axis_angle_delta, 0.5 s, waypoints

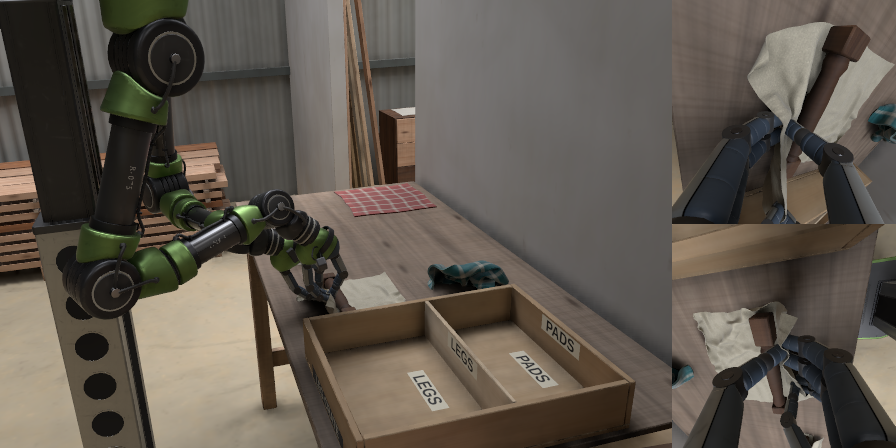R 365 -129 87, 18 5 -98, -98 4 -18, 0, tips 0 -6 145, 12 5 146, -12 5 147. L 357 -23 43, 46 -7 -88, 87 21 44, 0, tips 0 7 147, 12 -3 148, -12 -5 148. Base. Camera 96 -1283 685, 23 91 -35, 96 -26 -4

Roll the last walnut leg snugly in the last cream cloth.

right position: -0.1 0.3 -0.3; rotation: -1.00 -0.06 0.01 0.8; thumb: 0.0 1.4 -0.7; index: 0.0 -1.0 -0.5; middle: 0.0 -1.2 -0.6
left position: 0.0 1.1 1.0; rotation: 0.26 0.71 -0.65 4.7; thumb: 0.0 -0.6 -0.2; index: 0.0 0.5 -0.2; middle: 0.0 0.5 -0.2
base: 0.0 0.0 0.0
